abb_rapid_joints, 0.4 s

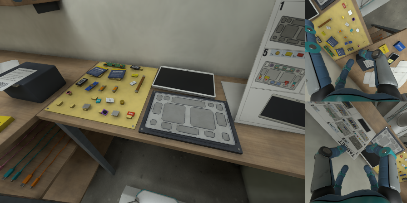R joints 117 52 -85 98 110 -102 -23, 441 -182 382, 10 -26 -96, 1 97 -26, 60, tips 0 -37 123, 36 0 123, 0 36 123, -36 0 123. L joints 67 72 -45 128 100 -102 89, 351 270 251, -1 0 -100, -96 -29 1, 20, tips 0 17 123, 96 0 108, 0 -16 123, -96 0 108. Torso joints 429. Base. Head 13 46. Camera 156 18 258, 68 16 -72, 22 -97 0
T_ROB_R: MoveAbsJ [117.2,52.4,-84.5,97.7,109.6,-102.1,-22.6], vmax, fine, tool0;
T_ROB_R: g_MoveTo 59.9;
T_ROB_R: Set_thumb [0.0,-36.8,123.0];
T_ROB_R: Set_index [36.4,0.0,122.7];
T_ROB_R: Set_middle [0.0,36.4,122.7];
T_ROB_R: Set_ring [-36.4,0.0,122.7];
T_ROB_L: MoveAbsJ [66.8,71.7,-44.9,128.3,100.1,-101.8,88.8], vmax, fine, tool0;
T_ROB_L: g_MoveTo 19.6;
T_ROB_L: Set_thumb [0.0,16.9,123.0];
T_ROB_L: Set_index [96.1,0.0,108.2];
T_ROB_L: Set_middle [0.0,-16.1,122.9];
T_ROB_L: Set_ring [-96.1,0.0,108.2];
Set_torso [428.7];
Set_base [0.0,0.0,0.0];
Set_head [12.9,45.6];

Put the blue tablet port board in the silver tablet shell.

T_ROB_R: g_MoveTo 59.7;
T_ROB_R: Set_thumb [0.0,-36.4,122.6];
T_ROB_R: Set_index [36.8,0.0,122.8];
T_ROB_R: Set_middle [0.0,36.8,122.8];
T_ROB_R: Set_ring [-36.8,0.0,122.8];
T_ROB_L: MoveAbsJ [66.1,71.6,-45.2,128.2,99.3,-101.5,87.9], vmax, fine, tool0;
T_ROB_L: g_MoveTo 22.2;
T_ROB_L: Set_thumb [0.0,20.4,123.0];
T_ROB_L: Set_index [95.6,0.0,108.6];
T_ROB_L: Set_middle [0.0,-19.8,123.0];
T_ROB_L: Set_ring [-95.7,0.0,108.6];
Set_base [0.1,0.0,0.0];
Set_head [12.8,45.6];
